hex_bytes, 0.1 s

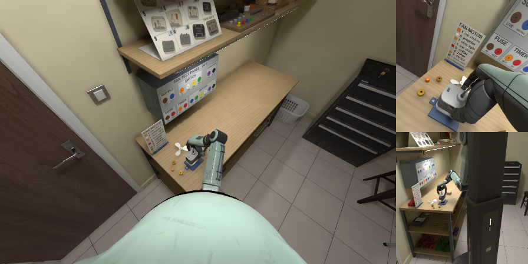R -28 834 486, -11 99 -10, -74 -1 68, 36, tips 19 18 149, 19 94 150, 8 54 75, -13 51 67. Base. Head 5 52. Camera 956, 0 79 61, 100 0 0

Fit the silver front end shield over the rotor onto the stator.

800800800800800800A848017DB7FF80181C7FF800800800800800800800800800800800
